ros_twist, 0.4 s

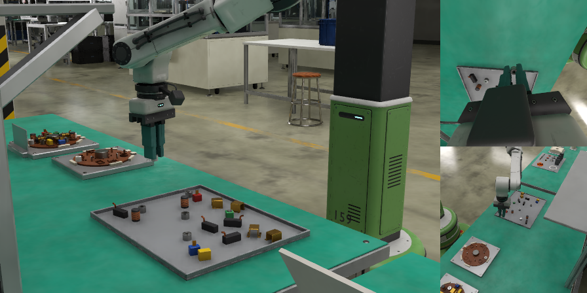R 643 -22 93, 0 0 -100, -97 -26 0, 14. Base. Camera 1264 1003 411, -60 -76 -25, -78 62 -1

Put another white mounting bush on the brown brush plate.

twist: {linear: {x: -0.061, y: -0.226, z: -0.001}, angular: {x: 0.00, y: 0.00, z: 0.00}}
gripper: {position: 0.000}
cmd_vel: {linear: {x: 0.000, y: 0.000}, angular: {z: 0.000}}
